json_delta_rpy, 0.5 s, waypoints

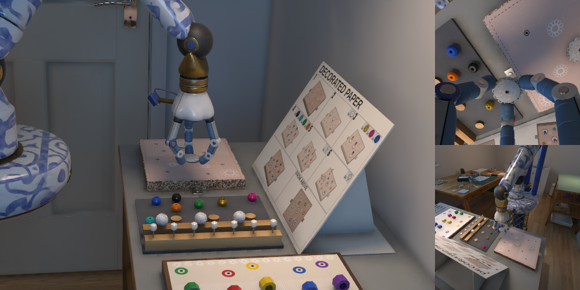R 485 59 870, 0 -1 -100, 87 49 0, 35, tips 0 -25 146, 22 12 146, -23 13 146. Base. Camera 254 -1365 1474, 18 91 -37, 98 -18 5

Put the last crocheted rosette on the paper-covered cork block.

{"arm": {"position": {"x": -42.0, "y": 58.4, "z": -0.6}, "rotation": {"roll": 0.2, "pitch": 0.1, "yaw": 4.2}, "grip": 0.14, "thumb": {"thumb_x": 0.0, "thumb_y": 2.6, "thumb_z": -0.8}, "index": {"index_x": -3.5, "index_y": -2.0, "index_z": -1.2}, "middle": {"middle_x": 2.8, "middle_y": -1.4, "middle_z": -1.4}}, "base": {"forward": 0.7, "left": 0.3, "turn_left": 0.0}}
